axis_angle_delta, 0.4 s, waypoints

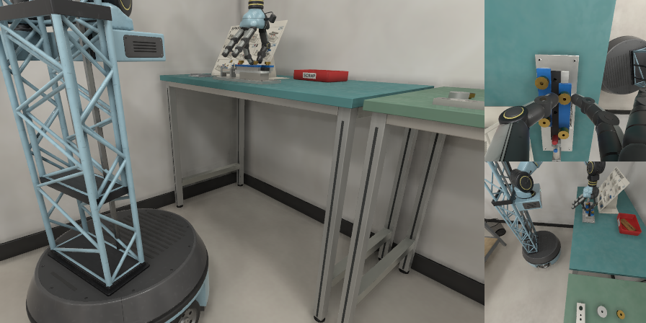R 560 -225 948, 0 0 -100, -94 34 0, 22, tips 0 -24 175, 30 126 156, 0 21 181, -30 127 155. Base. Camera -510 -825 951, 80 49 -35, 53 -85 1

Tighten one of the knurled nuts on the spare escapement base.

position: 0.0 0.0 0.4; rotation: 0.00 0.00 1.00 27.6; gripper: 3.6; thumb: 0.0 -0.7 0.0; index: 0.0 -0.1 0.1; middle: 0.0 0.7 -0.3; ring: 0.0 0.0 0.1
base: 0.0 0.0 0.0
